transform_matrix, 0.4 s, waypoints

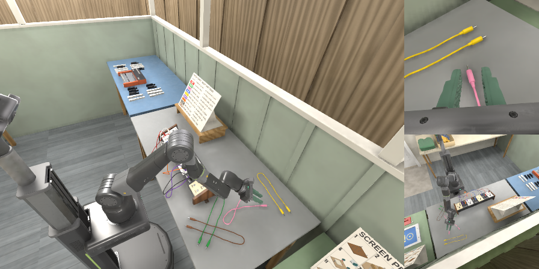R 729 -303 73, 66 -51 -55, -61 -79 1, 26. Base. Camera 164 -660 1012, 37 66 -65, 88 -47 2
matrix: 0.441 -0.611 0.658 0.729 -0.333 -0.791 -0.513 -0.303 0.834 0.007 -0.552 0.073; gripper: 0.026
base: 0.000 0.000 0.000

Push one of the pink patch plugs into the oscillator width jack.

matrix: 0.450 -0.600 0.661 0.736 -0.337 -0.800 -0.497 -0.307 0.827 0.001 -0.562 0.046
